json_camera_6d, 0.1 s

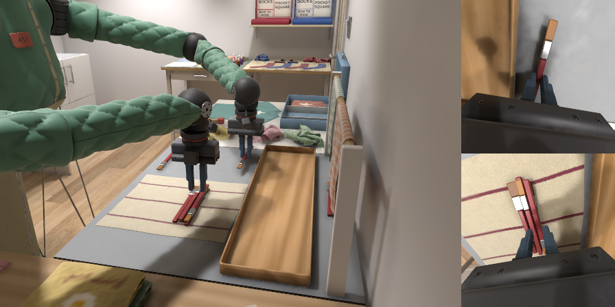R -86 83 950, 1 93 37, 98 7 -21, 21. L 51 2 1216, 1 93 37, -96 -9 25, 11. Base. Camera 494, -1 -93 -38
{"right": {"position": [-0.086, 0.083, 0.950], "rotation": [0.221, -0.368, 0.903, 0.975, 0.074, -0.209], "gripper": 0.021}, "left": {"position": [0.051, 0.002, 1.216], "rotation": [-0.266, 0.364, -0.893, -0.964, -0.088, 0.251], "gripper": 0.011}, "base": [0.000, 0.000, 0.000]}

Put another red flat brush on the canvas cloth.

{"right": {"position": [-0.080, 0.077, 0.943], "rotation": [0.221, -0.370, 0.902, 0.975, 0.067, -0.212], "gripper": 0.021}, "left": {"position": [0.049, -0.008, 1.210], "rotation": [-0.265, 0.363, -0.893, -0.964, -0.089, 0.250], "gripper": 0.009}, "base": [0.000, 0.000, 0.000]}
